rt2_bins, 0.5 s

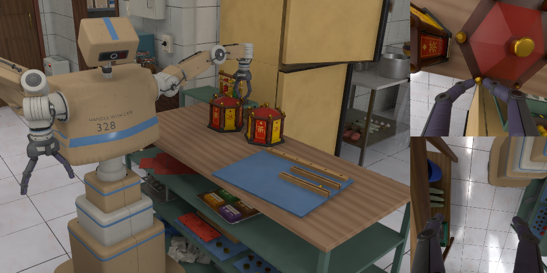R 290 -372 189, 0 0 -100, 0 100 0, 126, tips 0 -74 146, 0 74 147. L 22 802 167, 0 0 -100, -98 -18 0, 13, tips 0 15 145, 0 -14 146. Base. Camera 1397 -769 790, -67 64 -38, 68 73 1

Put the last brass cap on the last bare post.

0 128 128 128 128 128 128 0 128 128 128 128 128 128 128 128 182 128 128 128 196 128 134 129 128 120 129 128 128 128
